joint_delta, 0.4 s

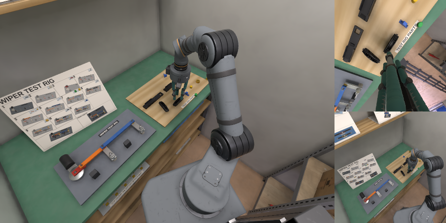R joints 56 -57 34 91 -17 64 -32, 548 -121 102, 1 1 -100, 26 -97 -1, 32. Torso joints 745. Camera 10 143 731, 57 -21 -79, -35 -94 0

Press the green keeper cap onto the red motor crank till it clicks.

R483647574369469573459500
